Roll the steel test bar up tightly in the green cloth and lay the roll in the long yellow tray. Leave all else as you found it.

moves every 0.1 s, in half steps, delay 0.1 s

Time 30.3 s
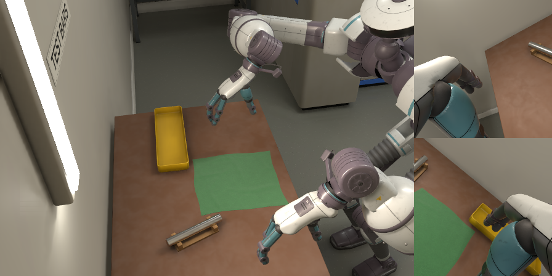C541 R511728542500600500405500468119t521486652i530630654m506630655e523703662 L541720406500600500594500533119t522514652i530370654m506370654e654737401

hold
R500496500 L500496500
R500488500e500512493 L500488500e500490500
R500476500e500516488 L500476500e501478502
R500468500e502508487 L501466502e502468503
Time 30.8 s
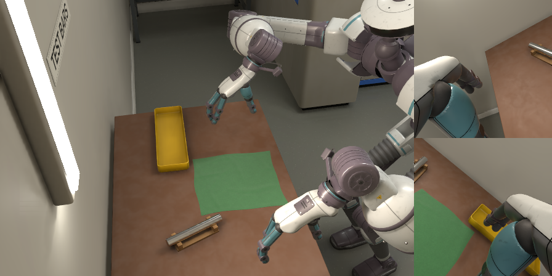C541 R511726542500600500405500468119t521486652i530630654m506630655e523703661 L541718406500600500594500533119t522514652i530370654m506370654e653736401

R501458502e505494488 L501458502e502460503
R502450499e504486486 L500450500e499454503
R500442500501500502500e503480485 L502440499e497450502
R500442500e503476485 L500442500e497450502
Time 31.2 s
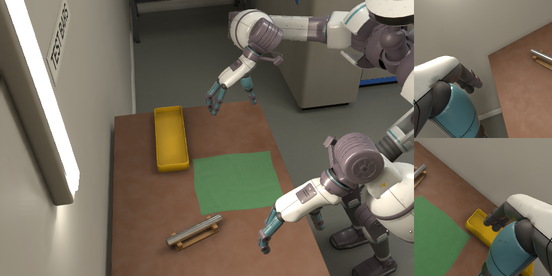C541 R511716543500600500405500467119t521486652i530630654m506630655e524703659 L541708406500600500594500533119t522514652i530370654m506370654e653727402

R500446500e503472489 L500446500498500501500e497452502
R500454500500500500500e504472491 L500452500e499456503
R500458500e504472495 L500458500e502458503
R500458500e506470494 L500458500e502458503
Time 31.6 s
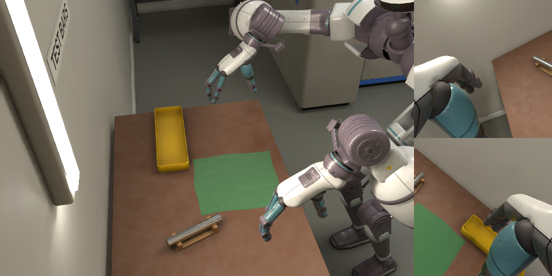C541 R511704543500600500405500468119t521486652i530630654m506630655e525697656 L541697406500600499594501533119t522514652i530370654m506370654e652717402

R500450500e505466493 L500450500501500502500e499454503
R500454500e506466494 L500450500e501454502
R502454499e506468494 L500454500e501456502
R500458500e507470496 L500458500e502458503
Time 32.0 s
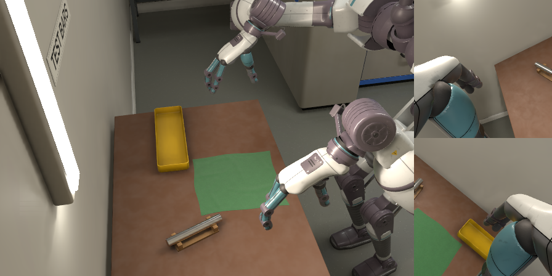C541 R511695543500600500405500468119t521486652i530630654m506630655e526690655 L541687406499600500594501533119t522514652i530370654m506370654e652707403

R500456500e508466498 L500458500e502456503
R500458500e508466498 L500458500e503456505
R500454500e510466497 L500454500e503452505
R500452500499500503500e511464496 L500452500e503450505
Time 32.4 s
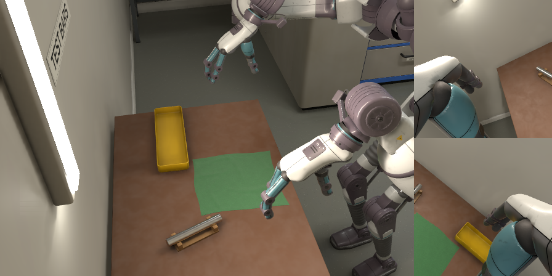C541 R511685543500600500405500468119t521486652i530630654m506630655e527683654 L541677406499600499594501533119t522514652i530370654m506370654e652698403

R500454500e512464497 L500454500e504452507
R502458499500500500500e514468496 L501456502e504454507
R500462500e516470495 L500460500e507454508
R500468500e519474496 L500468500e509456508
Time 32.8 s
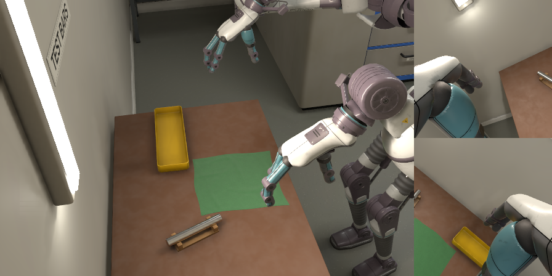C541 R511675542499600500405499467119t521486652i530630654m506630655e530676653 L541668406499600500594501533119t522514652i530370654m506370654e653688405

R500480500e523478500 L499482498499500498500e513462511
R500492500501500497500e517496497 Le508478509
R497504499e509512492 L498502501
R497510499e500518493 L498510501502500499500
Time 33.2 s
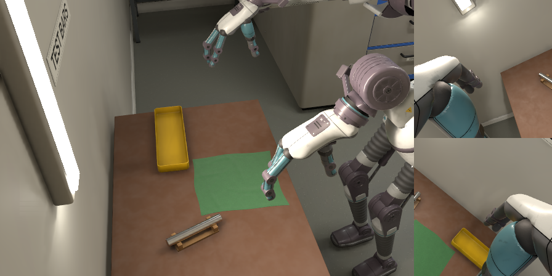C541 R511672543500600500405501468119t521486652i530630654m506630655e534671652 L542664406500600499594501533119t522514652i530370654m506370654e655680407

hold
L500492500500500500500
L501494502
hold
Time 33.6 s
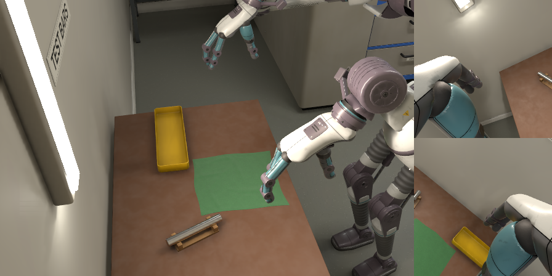C541 R511673542501600500405501468119t521486652i530630654m506630655e534674652 L541665406500600500594500533119t522514652i530370654m506370654e655681407

B500505500
B500513500
B500522500
B500528500
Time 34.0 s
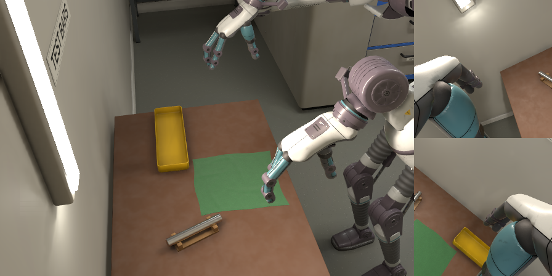C541 R511673541501600500405501468119t521486652i530630654m506630655e535674650 L542665404500600499594500533119t522514652i530370654m506370654e656681405

B500531500
B500530500
B500526500
B500519500
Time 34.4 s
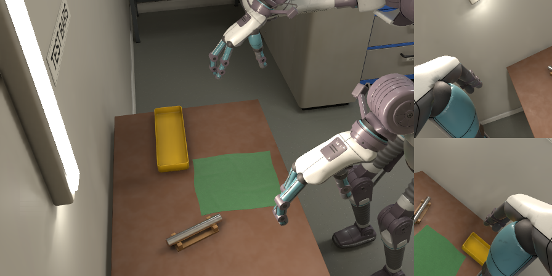C541 R516673527500600501405501468119t521486652i530630654m506630655e539674638 L547665390500600500594500533119t522514652i530370654m506370654e660680393

B500511500
hold
hold
hold
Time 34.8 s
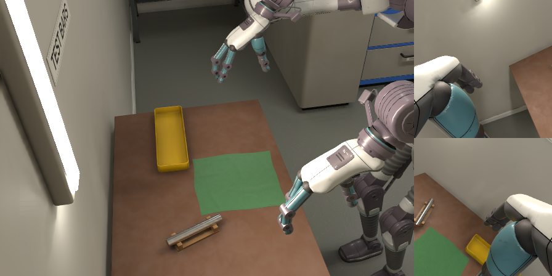C541 R518673523500600501405501468119t521486652i530630654m506630655e541673632 L548665386500600500594500533119t522514652i530370654m506370654e661681388

hold
hold
hold
R502508503t500503501i500497501m500497500e503496512 L492510507500506500500t500497501i500503501m500503500
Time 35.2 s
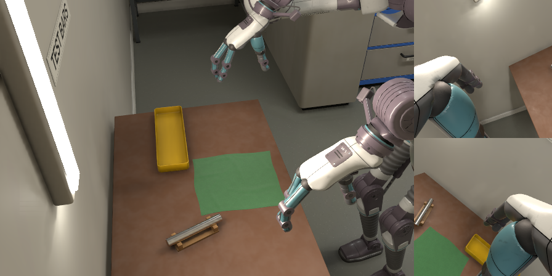C541 R517673524500600500405501468119t521486652i530630654m506630655e541674633 L548665387500600500594500533119t522514652i530370654m506370654e661680388

R504518514500502500500t500506501i500494501m500493500e506490527 L480522521500512500500t500494501i500506501m500507500
R505530525t500509501i500491501m500491500e511488542 L464538534500520500500t500491501i500509501m500509500
R508540530500504500500t500510500i500490500m500490500e516500548 L453548543500526500500t500490500i500509500m500510500
R512554537500504500500t500510500i500491500m500490500e523518552 L444562551500530500500t500490500i500509500m500510500
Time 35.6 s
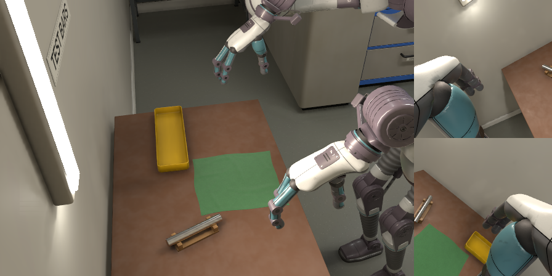C541 R518677527500600501405500469106t522495653i530621655m506622654e542672638 L542671392500600500597500522107t522505653i530379655m506378654e659683389

R512560541500504500500t500510500i500490500m500489500e530528556 L440566556500534500500t500490500i500510500m500511500
R515566547500504500500t500510500i500490500m500489500e535530561 L439570558500536500500t500490500i500510500m500511500
R515564547500506500500t500511500i500490500m500489500e538526561 L439566558501536502500t500489500i500511500m500511500
R516568548499506498500t500511500i500490500m500489500e539524560 L439570558501536502500t500489500i500510500m500511500
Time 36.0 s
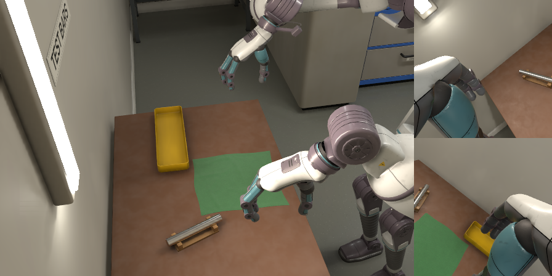C541 R521690536500600501404500472080t522508653i530607655m506608654e548676649 L530685404501600499600499497080t522493653i530392655m506392654e651690394

R515566547499504498500t500511500i500490500m500489500 L439566558501536502500t500489500i500511500m500511500
R515568547500504500500t500510500i500489500m500490500 L439568558500536500500t500490500i500511500m500510500
R515568547500506500500t500509500i500489500m500490500 L437568559501536502500t500491500i500505500m500505500
R516568548500506500500t500509500i500494500m500495500 L436568558501536502500t500498500i500505500m500505500
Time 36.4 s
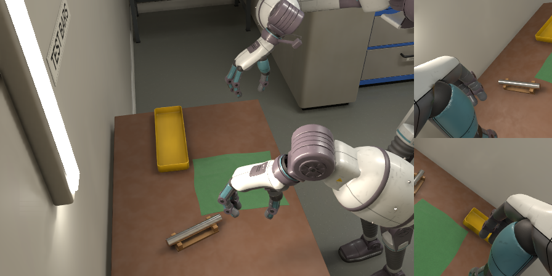C541 R525704546500600500403500475053t522521653i530594655m506594655e556681662 L517699416501600500596499471053t522479653i530406655m506406654e641696401

R515568549500506500500t500508500i500494500m500495500 L439568558501536502500t500498500
R515566547500504500500t500503500m500496500 L439568558498536501500t500501500i500502500m499500500
R515568547500504500500t500499500i500498500m500499500 L439568558498534501500t500494499i500505499m500501499
R515568547500506500500t500504499i500496499m500498499 L439568558501534502500t500499500i500501500m500501500
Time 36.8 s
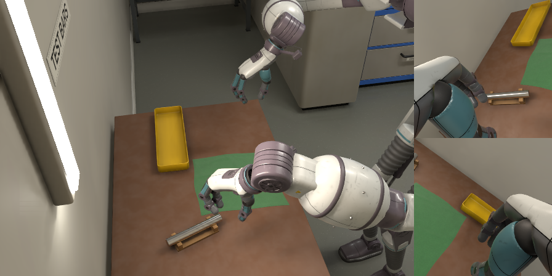C541 R528719556500600501402500479038t522528653i530587655m506587655e566684673 L504714428501600500584499446048t522477653i530409655m505408654e629700410

R515566547500506500500t500501500i500500499m500499500 L439568558501536502500t500499500i500501500m500501500
R515566547500506500500t500501500i500499500 L438568557500536500500t500495499i500503499m500502500
R513562543t500504500i500498500m500499500 L438566557498534501500t500499500i500499500m500501500
R512554537498504501500t500500501i500501500 L445562553498532501500
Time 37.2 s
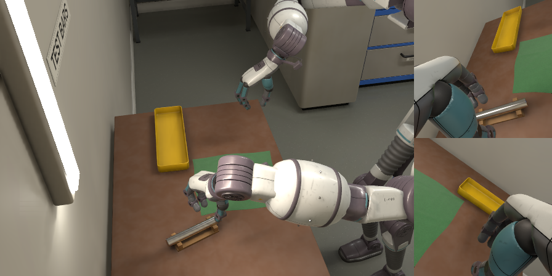C541 R532733566500600501401500483036t522530653i530585654m506587654e576685683 L491729441501600501567500426041t522472653i530413654m506410654e614700422

R511544531t500499500 L454552548498528501500
R509532523500502500500 L464538534501520502500
R506520515 L476526523501514502500
R504510507 L489512509
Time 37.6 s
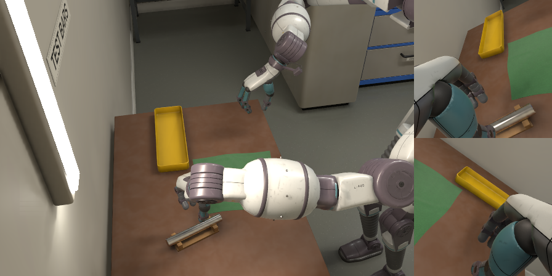C541 R534741572500600500401500485036t521530653i530586654m506586654e583684689 L482739450501600501553501415043t522474653i530410655m506410654e602697434

L497502502498502501500
hold
hold
hold
hold
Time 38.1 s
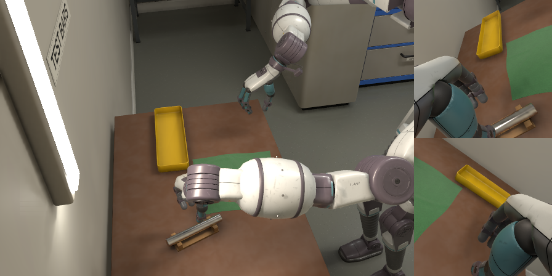C541 R534742572500600500401500485036t521530653i530586654m506586654e584683690 L481740450500600500551500414043t522474653i530410655m506410654e600697436

R498500501
L498500501
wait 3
L502512499
L502528496
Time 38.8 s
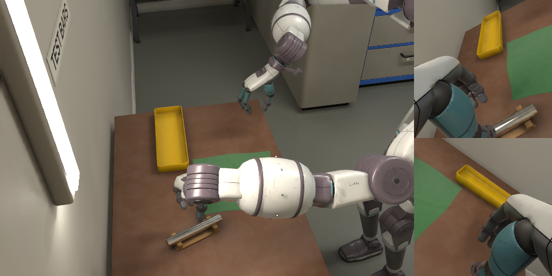C541 R534742572500600500401500485036t521529653i530586654m506586654e584683690 L480740450500600500551500414043t522474653i530410655m506410654e599697436

L502548496
L501556495
L501558495
L501552495
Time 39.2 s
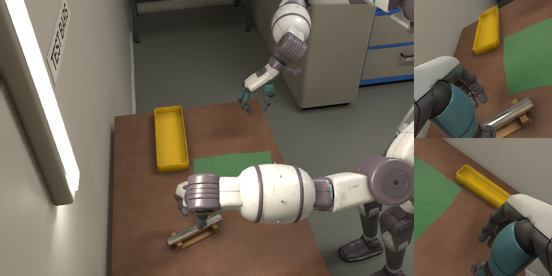C541 R534742572500600500401500485036t521529653i530586654m506586654e584683690 L481749450500600500551500414043t522474653i530410655m506410654e600699437

L503546498
L502540499
L500534500
L500526500
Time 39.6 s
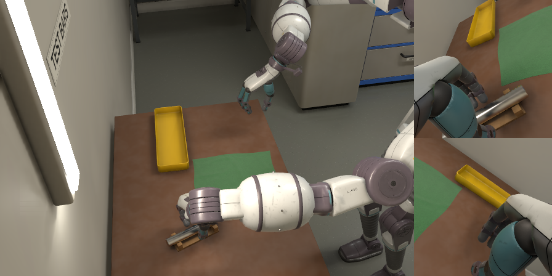C541 R534742572500600500401500485036t521529653i530586654m506586654e584683690 L481759449500600501551500414043t522474653i530410655m506410654e600702439

L500514500
hold
hold
L500500500t500497500i500504500m500503500
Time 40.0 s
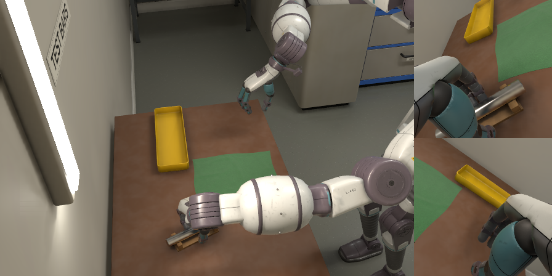C541 R534742572500600500401500485036t521529653i530586654m506586654e584683690 L481762449500600500551500414043t522474653i530410655m506410654e600703440

Lt500496500i500505500m500504500
Li500505500m500504500
Lt500496500i500501500m500504500
Lm500504500
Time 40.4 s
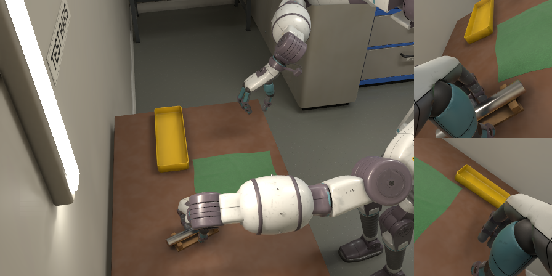C541 R534742572500600500401500485036t521530653i530586654m506586654e584683690 L481762449500600500551500414036t522470653i530414655m506414654e600702440

Lt500497500m500504500
Lt499497500m500504500
Lt499496500m500504500
Lm500499500
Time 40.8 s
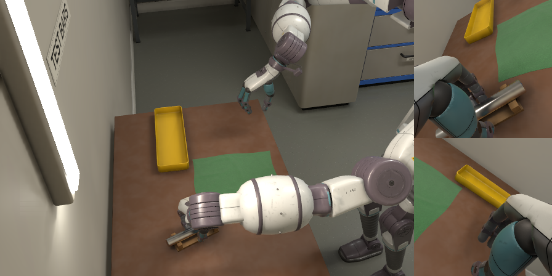C541 R534742572500600500401500485036t521529653i530586654m506586654e584683690 L481762449500600500551500414031t522467653i530413655m506418654e600703440

Lt500497500m500499500
Lt500497500
Lt500497500
Lt500497500
